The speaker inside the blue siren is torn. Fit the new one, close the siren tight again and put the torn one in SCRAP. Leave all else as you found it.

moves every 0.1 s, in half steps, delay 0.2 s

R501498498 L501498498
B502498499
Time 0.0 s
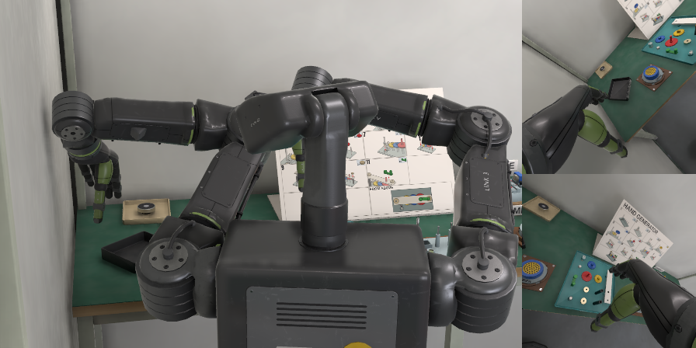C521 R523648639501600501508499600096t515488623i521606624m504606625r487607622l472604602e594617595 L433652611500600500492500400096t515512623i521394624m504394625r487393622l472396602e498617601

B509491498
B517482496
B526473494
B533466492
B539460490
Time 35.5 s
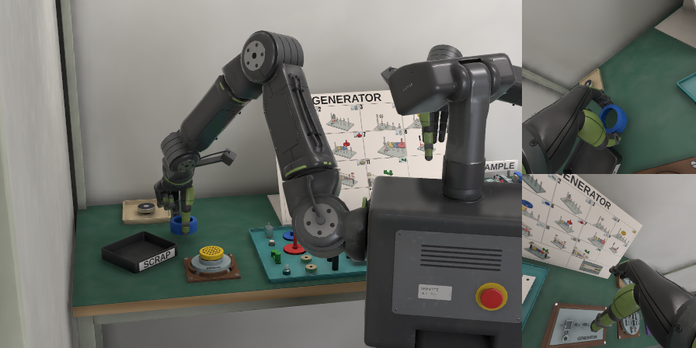C521 R591648682501600501517499599096t515488623i521606624m504606625r487607622l472604602e657617632 L460692681500600499524499403051t514488624i524421626m507421625r490457556l478458551e507591629

L501508498
Lt503481498
hold
hold
Lt501490499i499505499m500504499
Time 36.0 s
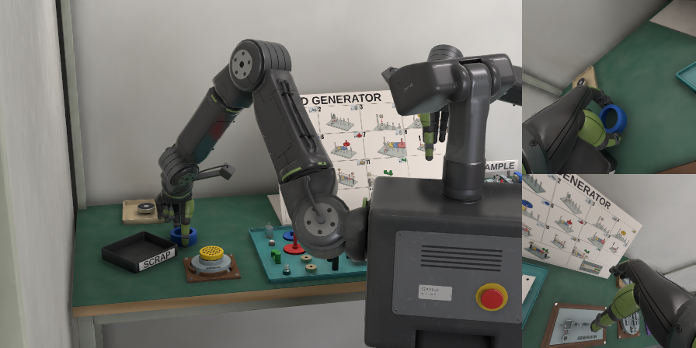C521 R591648681501600501517499599096t515488623i521606624m504606625r487607622l472604602e657617632 L459698681500600500522500402051t515488624i524421626m507421625r490457556l478458551e503594630

Lt499500500i500501500m500500501
Lt499502500i500498500m500498500
Lt499504500i500496500m500496500
Li500496500m500496500
Lm500497500
Lt501500500i500498500m500498500r500502504l501502502
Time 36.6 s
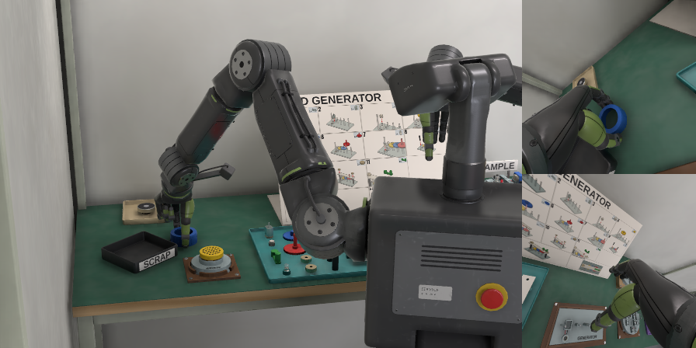C521 R591648682501600500517499599096t515488623i521606624m504606625r487607622l472604602e657617632 L459698681500600500522500402058t514491624i524418625m507419625r490457556l478458551e503594630

Lm499499500r500501504l501503503
L501492498t500499500r500502507l500501504
L501484498t500499500r500500504l500501503
L501476498t500499500
L501470498r500500502l501500502
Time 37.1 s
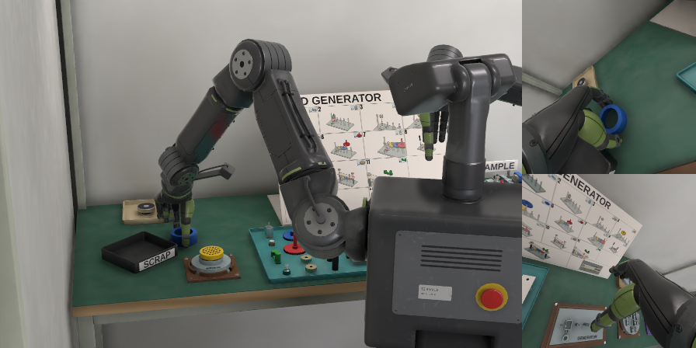C521 R591648682501600500517499599096t515488623i521606624m504606625r487607622l472604602e657617632 L459697681500600500522500402061t515492624i524416625m506416625r490459562l478461555e504593630

L505458494500502500500r500500502l501500502
L510446483500506500500r500500502
L521450461500512500500r500500502l500500502
L532466437500520500500e523470470
L540482420500526500500r500501501l500500502e527478480
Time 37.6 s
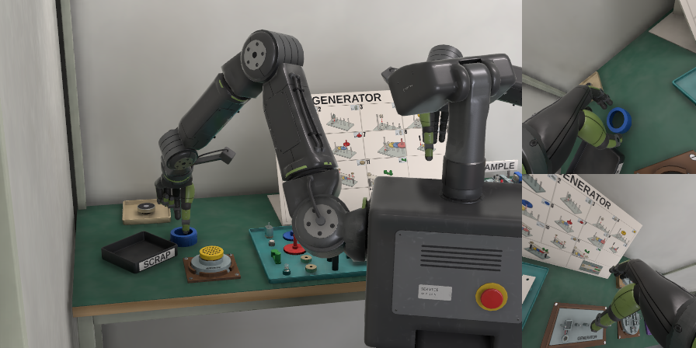C521 R591648682501600500517499599096t515488623i521606624m504606625r487607622l472604602e657617632 L461687677500600500517500402060t515491624i524416625m506416625r490459565l479461558e510587626

L542492417500528500500r500501501e525482484
L543498415500528500500e512482471
L542500414500528500500e500478460
L539506421498524499500e495486469
L531514438498520499500e497498498
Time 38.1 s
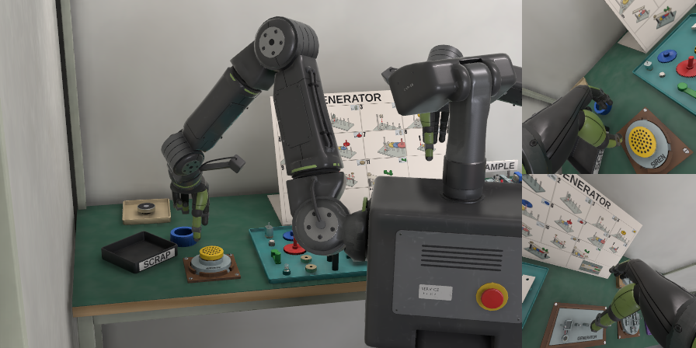C521 R591648682501600500517500599096t515488623i521606624m504606625r487607622l472604602e657617632 L471685658500600500495500400060t515491624i524416625m506416625r490460566l478461560e514582620

L520524460498514499500e498512523
L512530481e496522539
L504524495e495522536
hold
L501500498
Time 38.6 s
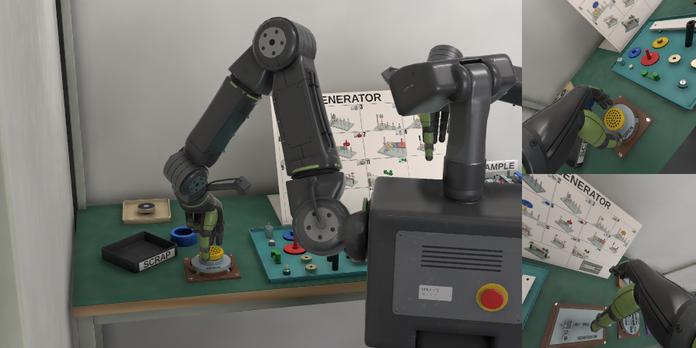C521 R591648682501600500517499599096t515488623i521606624m504606625r487607622l472604602e657617632 L477690646500600500483500402060t515491624i524416625m506416625r490460566l478461560e513583620

hold
hold
Lt500488500i499512500m500512500
hold
Lt500488500i500512500m500512500
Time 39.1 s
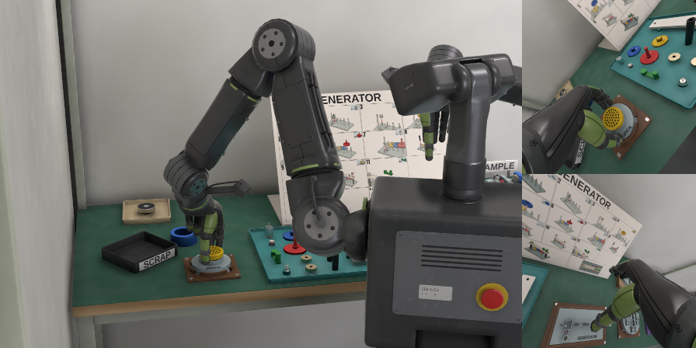C521 R591648681501600501517499599096t515488623i521606624m504606625r487607622l472604602e657617632 L477691646500600500483500402060t515491624i524416625m506416625r490460566l478461560e513584622

Lt500502500i500501500m500502500
Lt500497499i500502499m500501499r500500499l501500499
Lt501493499i499503499m500503498r500500497l501500497
L501494498t501492499m500503499
L501488498t501492499i499504499m500504499r500500497l501500497
L501484498r500500497l501500497
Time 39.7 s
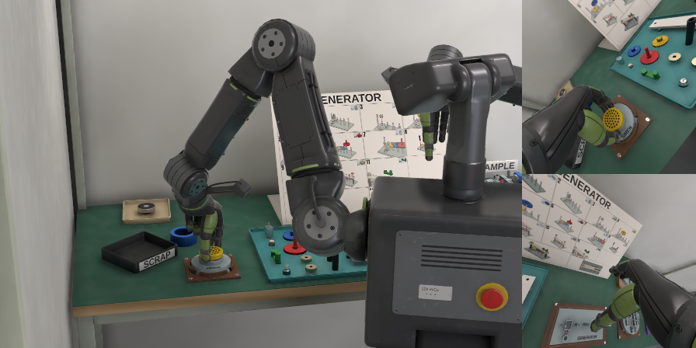C521 R591648682501600500517499599096t515488623i521606624m504606625r487607622l472604602e657617632 L477691646500600500483500402043t515484624i524425625m506426625r490460564l479461558e513584622

L501482498
L503482510i500504500r500500497l500500498
L507482530
L512486554
L515492576r500499498l500499499
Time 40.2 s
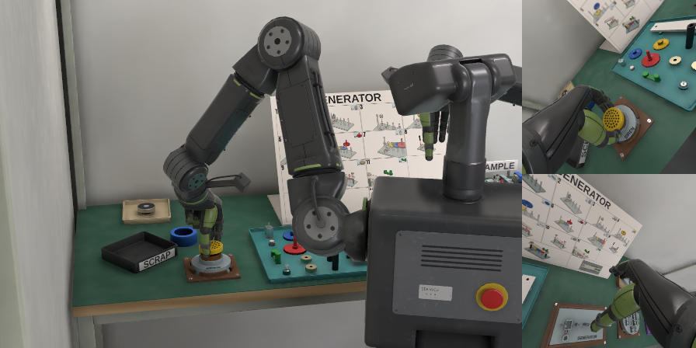C521 R591648681501600501517499599096t515488623i521606624m504606625r487607622l472604602e657617632 L477688647500600500483500401043t515483624i523425625m506426625r490460561l479461554e516583622

L518496590
L519502592e521520533
L516514582r500499499l500499499
L512530564
L509544542
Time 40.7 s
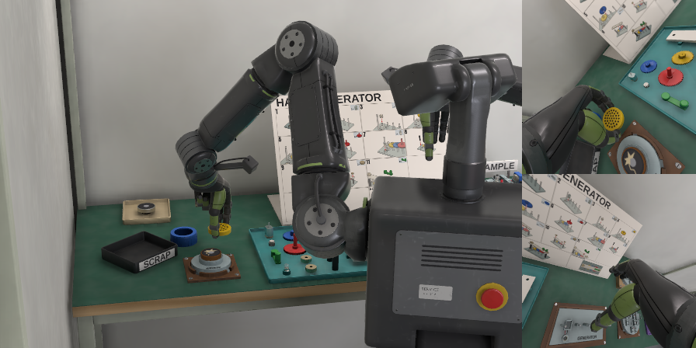C521 R591648682501600501517499599096t515488623i521606624m504606625r487607622l472604602e657617632 L480687668500600499483499402042t515483624i524425625m506426625r490459558l479460553e524587629

L504548521
L504540505
L503524500
L501510498
hold
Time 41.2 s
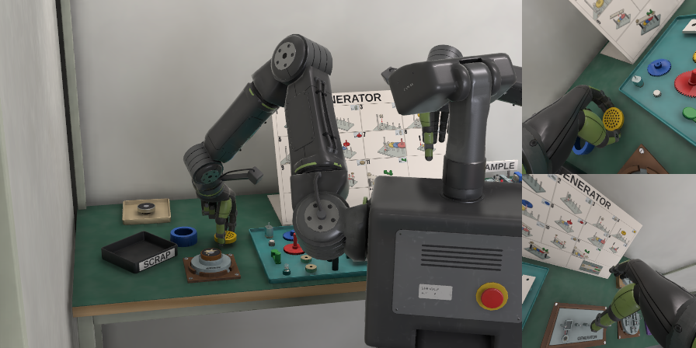C521 R591648682501600500517499599096t515488623i521606624m504606625r487607622l472604602e657617632 L482698678500600499483499402042t515483624i524425625m506426625r490459558l478459552e521595638

L501502496
hold
hold
Lt500496500i500502500m500502500
Lt500499500i500500501m500501500
Lt500502500i500498500m500498500
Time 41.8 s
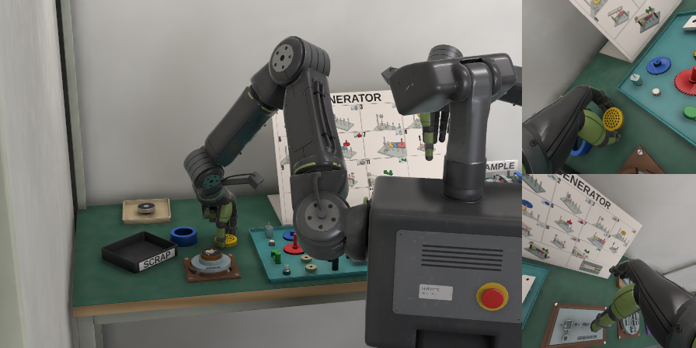C521 R591648682501600500517499599096t515488623i521606624m504606625r487607622l472604602e657617632 L482699678500600500483500402042t515483624i524426625m506426625r490459558l478459552e521595638

Lt500504500i500495500m500495500
Lt500505500i500492500m500492500r500500502l500500502
Lt500505500i500492500m500492500
Lt500505500i500493500m500493500r500501506l501501505
Li500494500m500495500
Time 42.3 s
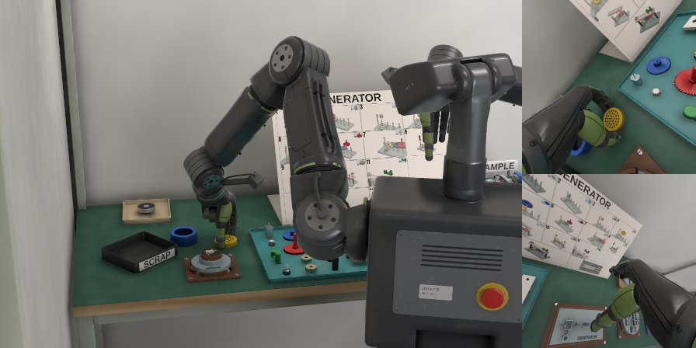C521 R591648682501600500517499599096t515488623i521606624m504606625r487607622l472604602e657617632 L482699678500600500483500402051t515487624i524422625m506421625r490459559l478459553e521595638

L501494498i500495500r500501505l500500503
L501480498l500500502
L500460493t500498500i499500500m500501501
L500440480i500503500m500503500r500500501
L497438458t500497500i500504500m500503500l500501501e511462458
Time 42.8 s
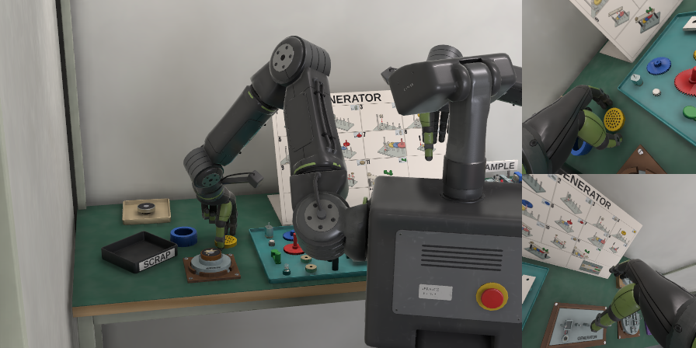C521 R591648682501600500517499599096t515488623i521606624m504606625r487607622l472604602e657617632 L482698678500600500483500402061t515491624i524415625m506415625r490460565l478460558e521595638

L489456427e496462452
L484476404
L484490394
L486502402
L488514419
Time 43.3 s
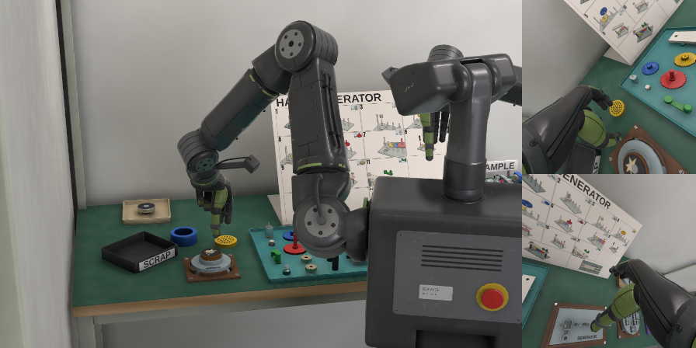C521 R591648681501600500517499599096t515488623i521606624m504606625r487607622l472604602e657617632 L480686664500600500483500401055t515488624i524419625m506418625r490460566l478461559e523586627

L493524445
L498528473e466506499
L500524493e476506502
Le489504502
hold
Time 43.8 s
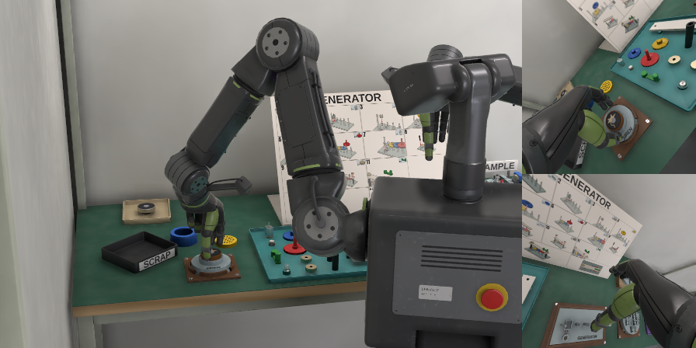C521 R591648681501600501517499599096t515488623i521606624m504606625r487607622l472604602e657617632 L477691646501600500483500401054t515488624i524419625m506418625r490460566l478461559e513584622

hold
hold
Lt500489500i500512500m500512500
hold
Lt500489500i500512500m500512500
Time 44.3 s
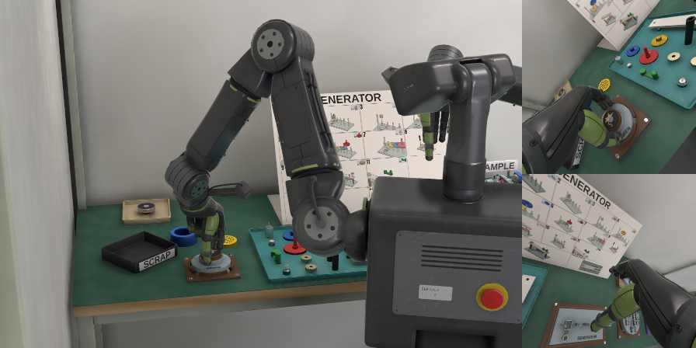C521 R591648681501600501517499599096t515488623i521606624m504606625r487607622l472604602e657617632 L477692647500600500483500402054t515488624i524419625m506419625r490460566l478461559e513584622

Lt500501500i500501500m500501500
Lt500497499i500502499m500502499
Lt501492498i499503499m500503498r500500497l501499498
L502496497t501491498i499504499m500504498
L501490498t501489498i499506499m500506498l501499497
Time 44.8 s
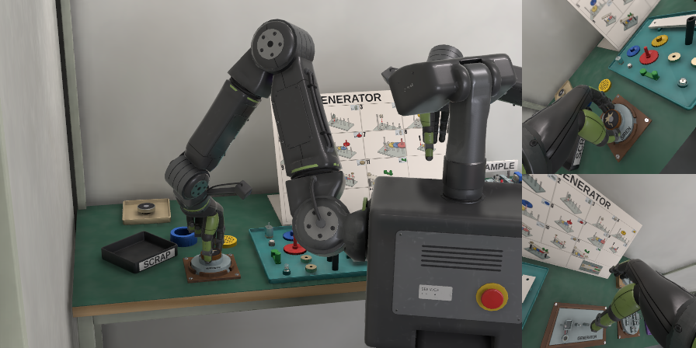C521 R591648682501600500517499599096t515488623i521606624m504606625r487607622l472604602e657617632 L477692647500600500483500402039t515481625i524428626m506427626r490460566l478461559e513584622

L501484498i499507499m500507499r500500497
L501480498l500500498
L492476501r500500497l500500498
L471468508
L445468517t500489498r500500497l500499498
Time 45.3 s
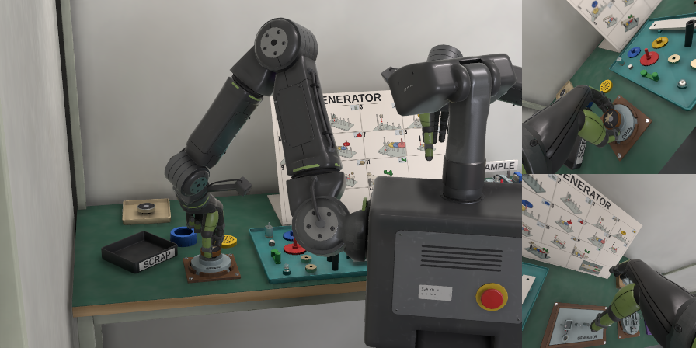C521 R591648682501600500517499599096t515488623i521606624m504606625r487607622l472604602e657617632 L477690647500600500483500401036t515480624i524429625m506428625r491460562l479460556e515583622

L419480525
L402492532
L398498534r499499498l500499498
L399500532e426540509
L406504530
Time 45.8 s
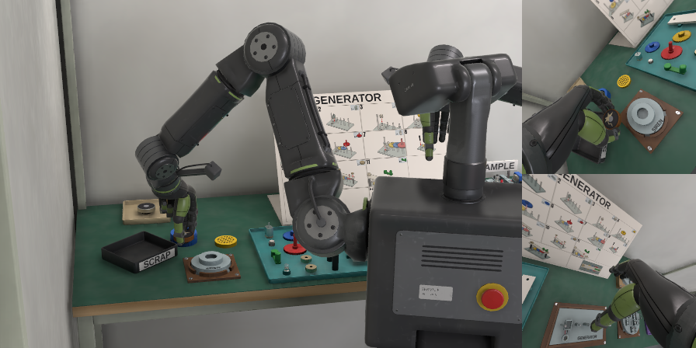C521 R591648681501600501517499599096t515488623i521606624m504606625r487607622l472604602e657617632 L460684652501600499483499402036t515480624i524429625m506429626r491460558l479459553e507587624

L426514522r500498499l500500499
L453526513
L478526506
L493512502503500502500
hold
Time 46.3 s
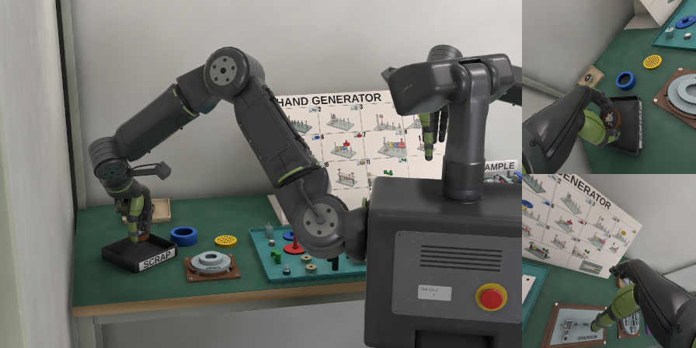C521 R591648682501600501517499599096t515488623i521606624m504606625r487607622l472604602e658617632 L438688659501600499483499402036t515480624i523429625m506429626r490458556l478458551e491598627

hold
hold
L501512498
L502526497
L502530497
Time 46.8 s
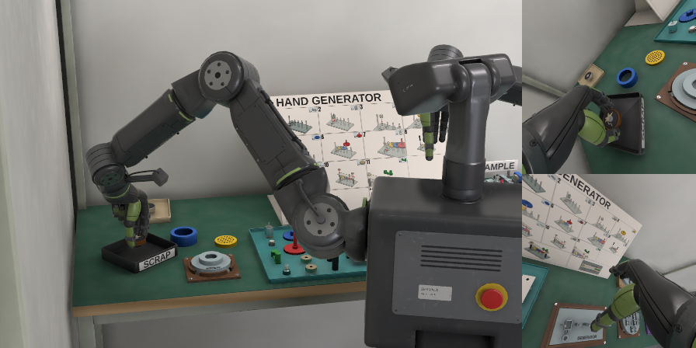C521 R591648681501600501517499599096t515488623i521606624m504606625r487607622l472604602e658617632 L437690660500600500482500402036t515480624i523429625m506429626r490458556l478458551e489600627

L501524498
L501512498
hold
hold
Lt500495499i500503499m500503499
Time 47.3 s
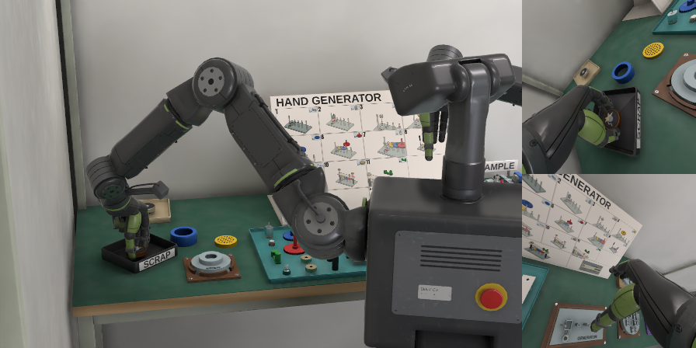C521 R591648682501600501517499599096t515488623i521606624m504606625r487607622l472604602e658617632 L437697660500600500482500402036t515480624i523429625m506429626r490458556l478458551e486602628

Lt501500500i500501500m500501500
Lt500502500i500498500m500498500
Lt500504500i500495500m500495500
Lt500507500i500490500m500490500r500501502l500501501
Lm500492500r500503503l500501503
Lt500502500i500495500m500496500r500502506
Li500499500r500501504l501502505
L501492498r500500503l500500503
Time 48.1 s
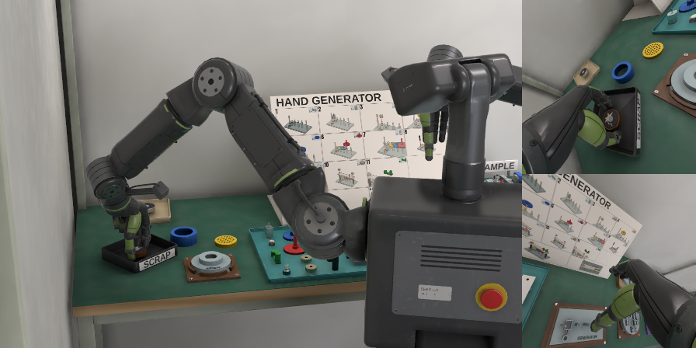C521 R591648682501600500517499599096t515488623i521606624m504606625r487607622l472604602e658617632 L437697660500600500482500402052t515487624i524421626m506420626r490459558l478459552e486602628

L503486500r500500502l500500503
L503478500r500500502l500500502
L502472497r500500502
L501462506500498500500r500500502l501500501
L500450523500496500500r500500502l501500501
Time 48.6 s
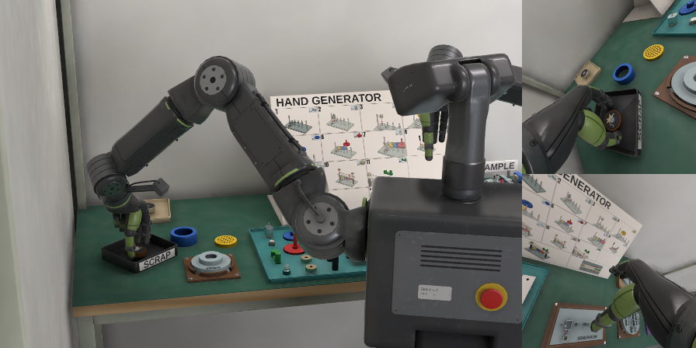C521 R591648682501600500517499599096t515488623i521606624m504606625r487607622l472604602e658617632 L437695660500600500482500402052t515487624i524419626m506419626r490460563l478460557e488601628

L499452549500494500500
L498468576500492500500
L498486596500492500500l500501501
L498496603500490500500
L498498603500488500500
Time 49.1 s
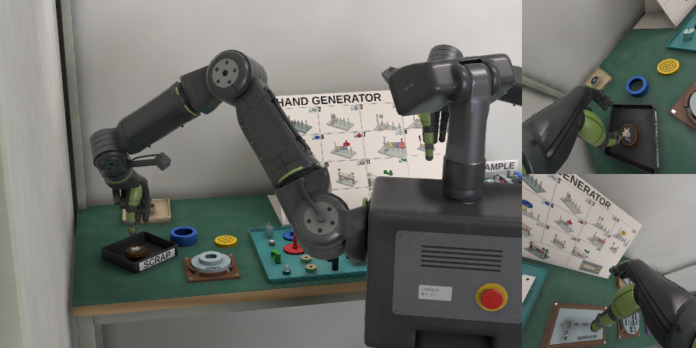C521 R591648681501600501517499599096t515488623i521606624m504606625r487607622l472604602e658617632 L437685670500600500487500401052t515487624i524420626m506419626r490460566l479460559e493600631

L496498602502488501500
L496496602503490500500
L496496602503490500500
L496500596502490501500
L496508589502490501500
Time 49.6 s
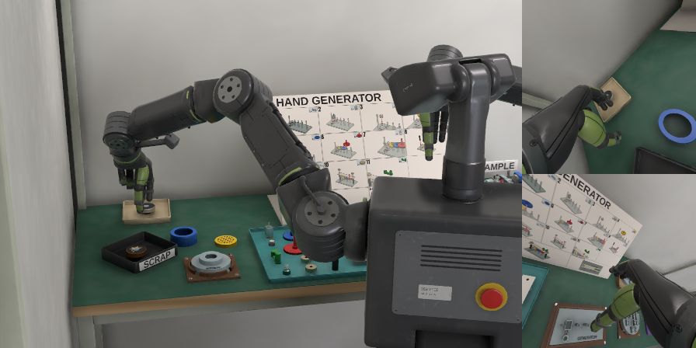C521 R591648682501600501517499599096t515488623i521606624m504606625r487607622l472604602e658617632 L436684698500600499496499400052t515487624i524420626m506419626r490460566l479461560e494613642

L497518568503492500500
L499528539
L499524514502498501500
L500510503502498501500
hold
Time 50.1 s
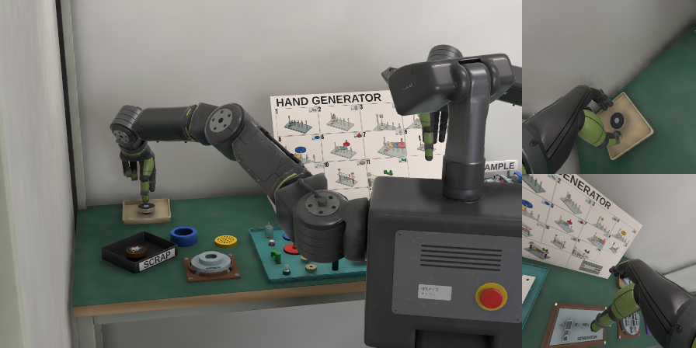C521 R591648682501600500517499599096t515488623i521606624m504606625r487607622l472604602e658617632 L435689719501600499503499400052t515487624i524420626m506419626r490460566l479461560e490631647

hold
hold
L500508497
L498520496
L498526496
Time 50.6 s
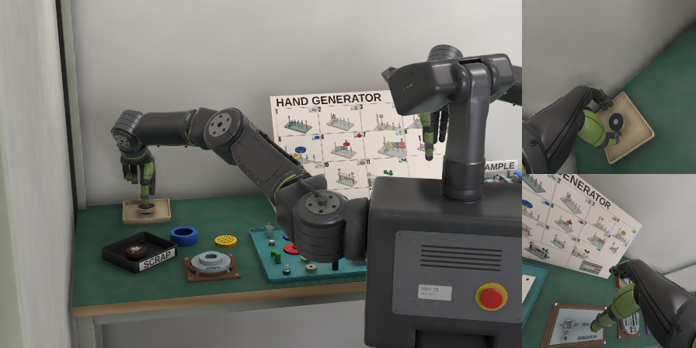C521 R591648682501600501517499599096t515488623i521606624m504606625r487607622l472604602e658617632 L435691720500600500504500400052t515487624i524420626m506419626r490460566l479461560e490632648

L498522496
L501512496
hold
hold
hold
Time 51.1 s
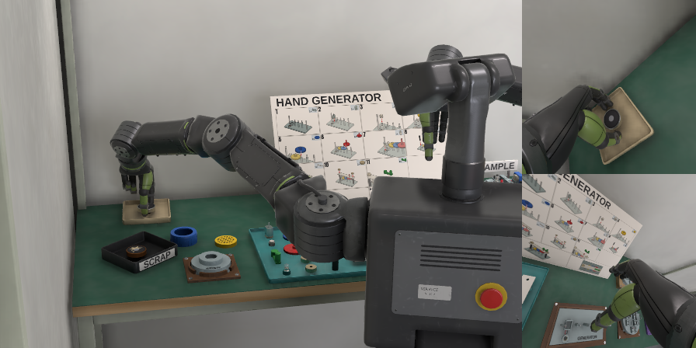C521 R591648682501600500517499599096t515488623i521606624m504606625r487607622l472604602e658617632 L434697719500600500504500400052t515487624i524420626m506419626r490460566l479461560e489635648

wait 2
Lt500488501i500512500m500512500
Lm500513500
Lt500489500i500513500m500513500
Lt500499499i500502499m500501499
Lt500494498i499502499m500502498r500500499l500500499
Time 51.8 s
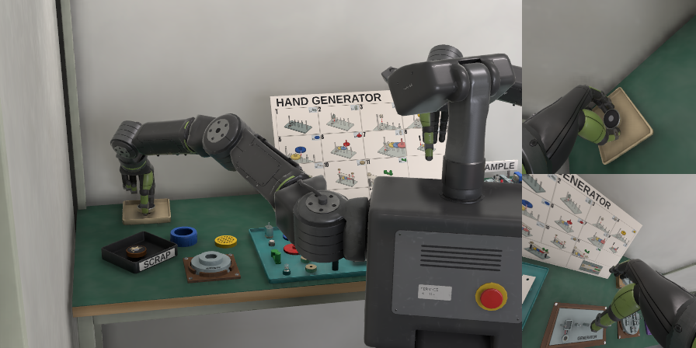C521 R591648682501600500517499599096t515488623i521606624m504606625r487607622l472604602e658617632 L435696719500600500504500400037t515480625i524428626m506428626r490460566l479461560e489635648

Lt501488498i499503499m500503498r500500497l501500497
L501498498t501486497i499505499m500505498
Lr500500497l501499497
L502490497i499507499m500507499r500500497l501499497
L502478497
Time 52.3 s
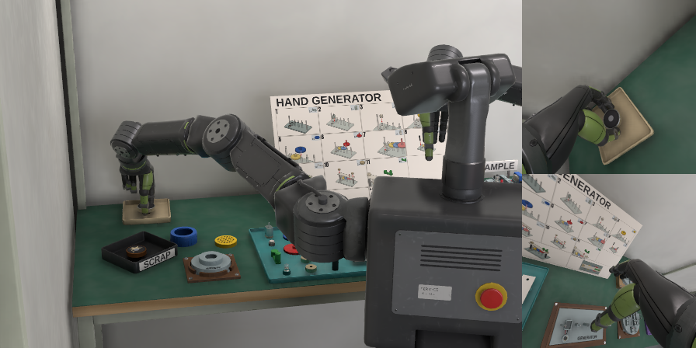C521 R591648682501600500517499599096t515488623i521606624m504606625r487607622l472604602e658617632 L434697720500600500504500400036t515479624i524428626m506428625r490460563l479461557e489635648

L502460497m500507498r500500497l500500498
L504442495r500500497l500500498
L508426489
L514418481500502500500r500499498l500499498
L525426464500504500500e530424487
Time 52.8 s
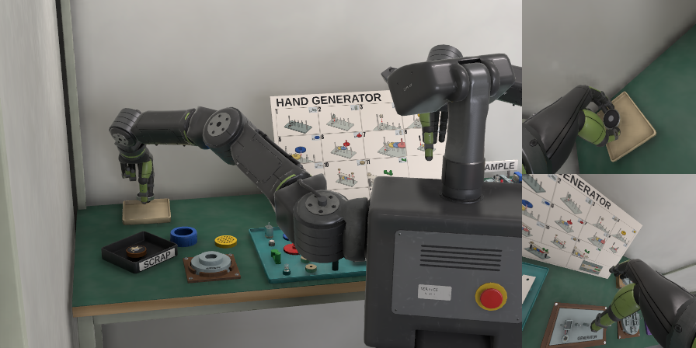C521 R591648682501600500517499599096t515488623i521606624m504606625r487607622l472604602e658617632 L434688719500600500504500400036t515479624i524429626m507429625r491460559l479460553e489631647

L538448439499506502500
L550468420500506500500r499499499l500499499
L554484411500508500500
L556494405497508500500
L557498403497508500500r500498499
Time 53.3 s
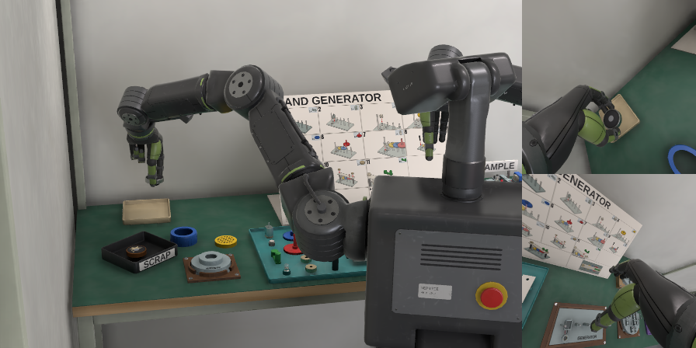C521 R591648682501600500517499599096t515488623i521606624m504606625r487607622l472604602e658617632 L443674705500600501500501400036t515479624i524429626m507429625r490459557l479459551e500610643

L559498404498508499500
L557498403500510500500
L556498405499508502500e531450451
L556498405497508500500
L557498403498508499500
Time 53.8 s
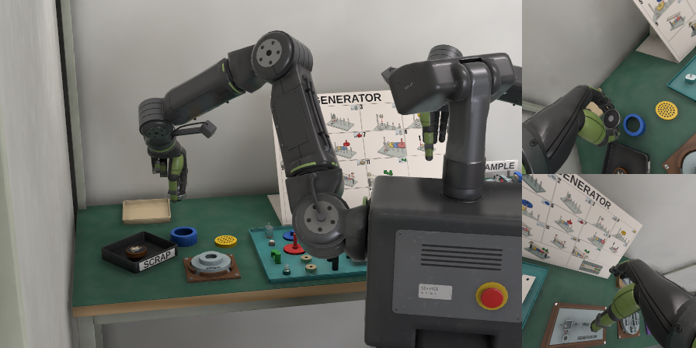C521 R591648682501600500517499599096t515488623i521606624m504606625r487607622l472604602e657617632 L459673677500600501492501400036t515479624i524429626m507429625r490457556l478459551e514589630

L557498403498508499500
L554504408498508499500
L547518417497508500500
L536534435497506500500e495488474
L524548458498504499500
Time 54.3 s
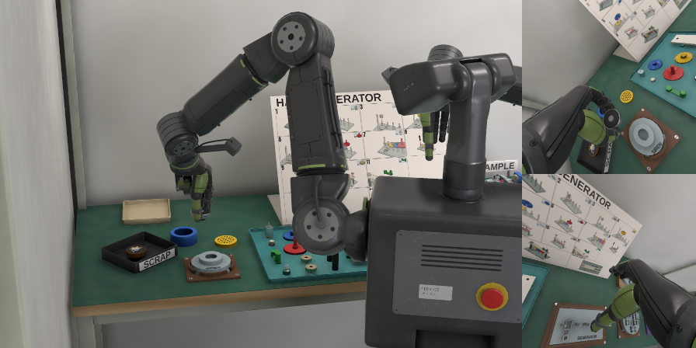C521 R591648681501600500517499599096t515488623i521606624m504606625r487607622l472604602e657617632 L472674655500600501486501401036t515479624i524429626m507429625r490457556l478459551e521581619

L514552478
L507546490
L504530495
L502512497
hold
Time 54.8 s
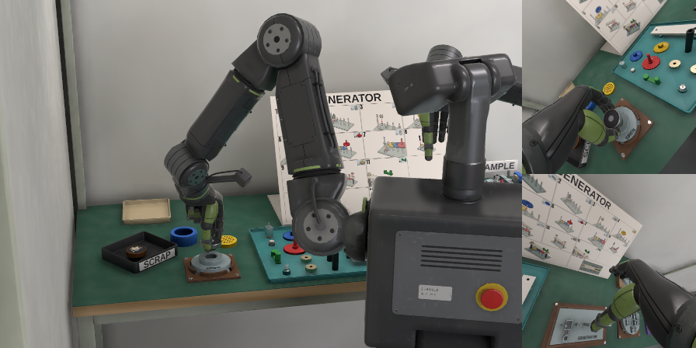C521 R591648682501600500517499599096t515488623i521606624m504606625r487607622l472604602e657617632 L477687647501600500483500401036t515479624i524429626m507429625r490457556l478459551e514581617

hold
L500504500
L498510499e492510517
L498514499e496514525
L501512498e498514523
L501510498e495510516
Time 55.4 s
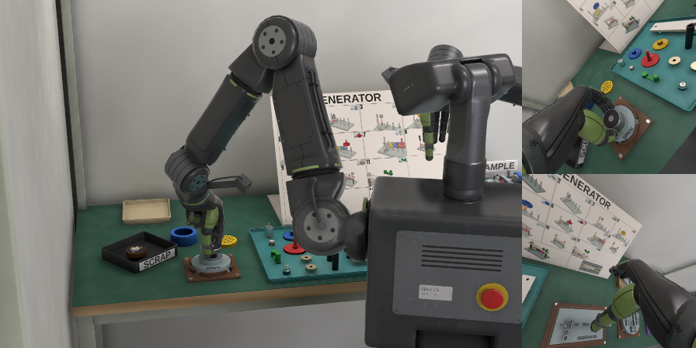C521 R591648681501600501517499599096t515488623i521606624m504606625r487607622l472604602e657617632 L477689646501600500483500401036t515479624i524429626m507429625r490457556l478459551e513582619

L501508498
hold
Lt500488498m499505499
hold
hold
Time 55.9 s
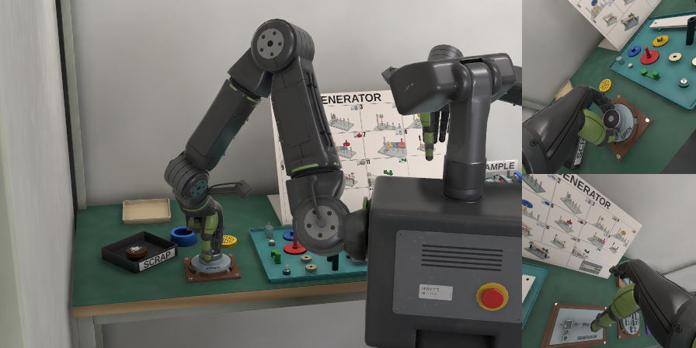C521 R591648681501600501517499599096t515488623i521606624m504606625r487607622l472604602e657617632 L477692647500600500483500401036t515480624i524429626m506429625r490457556l478459551e513584622

Lt500494499i500503499m500502500
Lt501500500i501500500m501500500
Lt500502500i500498500m501498500
Lt500504500i500495500m500495500
L502502497t500509500i500487500m500488501r500501502l500501501
Lt500510500i500489500m500485501r500503503l501503503
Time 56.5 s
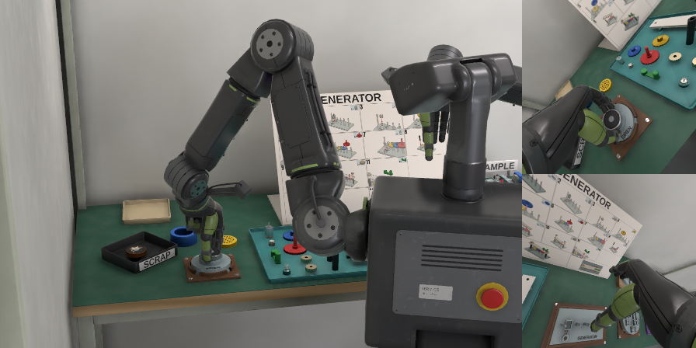C521 R591648681501600501517499599096t515488623i521606624m504606625r487607622l472604602e657617632 L477692647500600500483500401039t515482624i524428626m507429624r490457556l478459551e512584622

Lt500505500m500490501r500502506l500502505
Lm500497500r500501504l500501503
Lm500501500l500500502
Lr500500502l501500502
L501488498
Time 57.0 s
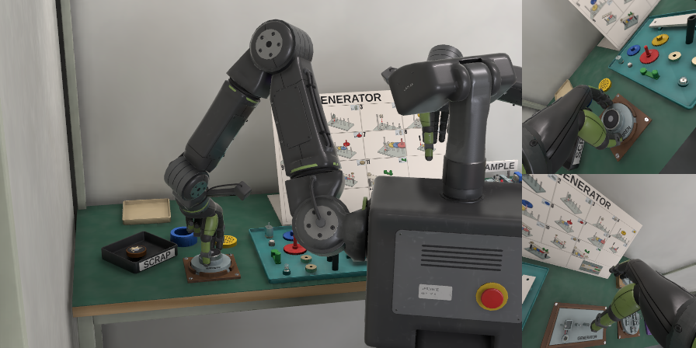C521 R591648682501600501517499599096t515488623i521606624m504606625r487607622l472604602e657617632 L477692647500600500483500401059t515490624i524417626m507416625r490460561l478461555e512584623

L501474498r500500502
L505468516r500500502l500500502
L511472548r500500502
L517484578r500500502l500500502
L519492599
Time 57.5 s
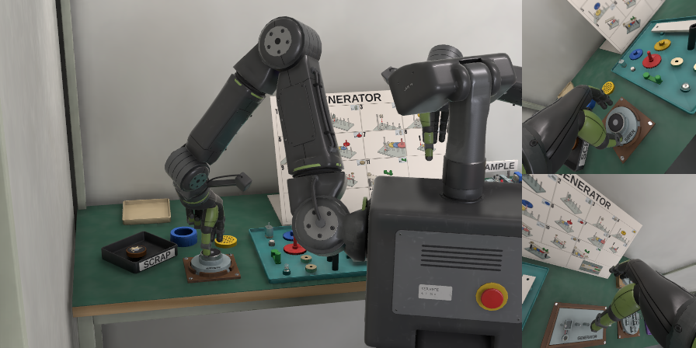C521 R591648681501600501517499599096t515488623i521606624m504606625r487607622l472604602e657617632 L478687651500600500483500401059t515490624i524417626m507416625r490460564l479461558e518583623

L519502602r500500501e524522535
L520510594
L516522572
L510532540
L504528515
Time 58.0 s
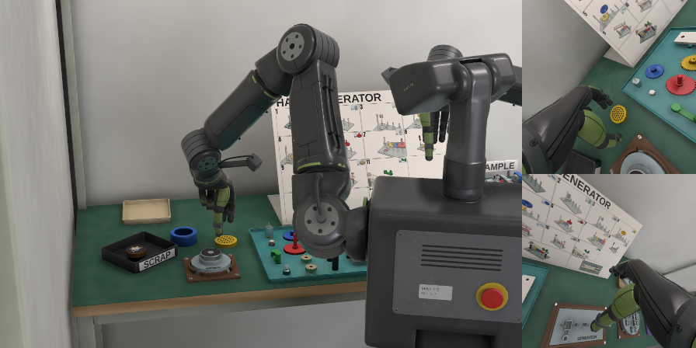C521 R591648682501600500517499599096t515488623i521606624m504606625r487607622l472604602e657617632 L482688674500600499483499401059t515490624i524417626m507416625r490460566l479461559e524588631

L500512503
L501500498
hold
hold
hold
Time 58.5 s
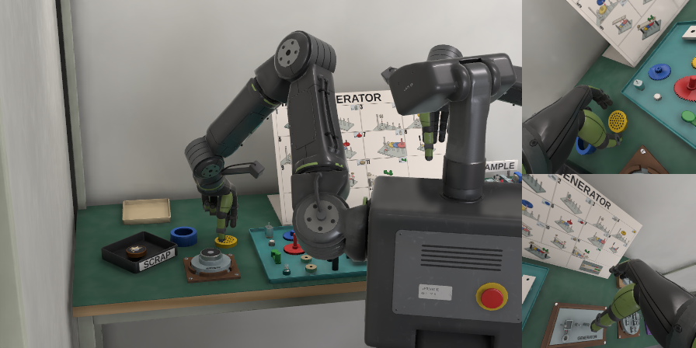C521 R591648681501600501517499599096t515488623i521606624m504606625r487607622l472604602e657617632 L483693678500600499483500401059t515490624i524417626m507416625r490460566l479461560e523592635

L501508498
L501520498
L501526496
L501524496
L500512497
L501502498
